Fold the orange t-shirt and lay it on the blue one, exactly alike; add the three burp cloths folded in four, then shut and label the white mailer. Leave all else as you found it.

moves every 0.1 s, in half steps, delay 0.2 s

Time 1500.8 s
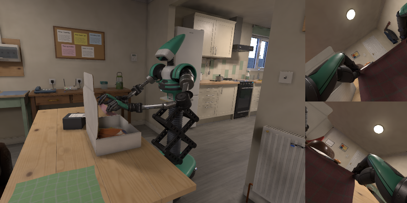C512 R395577577430550450459414471000t512541624i521546624m503546625r488547622l472586610e458565691 L421578532419550471547586517000t515458624i521450626m506454624r487453621l472451609e549555518

hold
R500500500 L500500500
hold
R498500499 L498500499
R497502498 L495502497
R493504496 L490504497
R489506495 L489506495
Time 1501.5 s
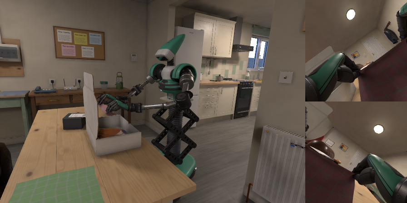C512 R395577576430550450459414471000t512541624i521546624m503546625r488547622l472586610e458565691 L421578532419550471547586517000t515458624i521450626m506454624r487453621l472451609e549555518

R487506494 L487506494
R485508493 L486506492
R486508492501498503500 L486506492
R486508492 L485506493
R487506494500500500500 L485506493
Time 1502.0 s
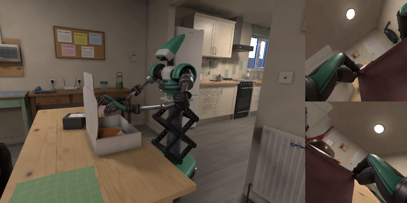C512 R392579575430550450459414471000t512541624i521546624m503546625r488547622l472586610e457565689 L418580530419550471547586517000t515458624i521450626m506454624r487453621l472451609e546556519

R489504495 L488506493
R493504496 L491504495
R497502498
hold
hold
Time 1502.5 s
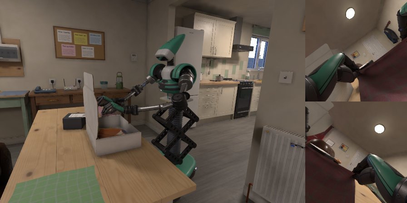C512 R389581573430550450459413471000t512541624i521546624m503546625r488547622l472586610e457566686 L414582529419550471547586517000t515458624i521450626m506454624r487453621l472451609e543557521

hold
hold
R509496505 L508496502
R516492508 L513490506
R522490511501500498500e497494517 L516486508501500498500
R522490513 L519486511e512488488
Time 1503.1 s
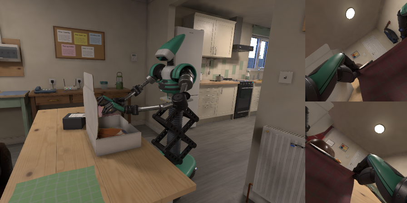C512 R390580574430550450459414470000t512541624i521546624m503546625r488547622l472586610e457566686 L415581529419550471548586517000t515458624i521450626m506454624r487453621l472451609e544557520

R522490513501500498500 L522490511501500498500
R525494513502500497500 L522492513501500498500
R527496514 L525494513502500497500
R530498516502500497500 L527496514500500496500
R532500517502500497500 L530500516500500496500
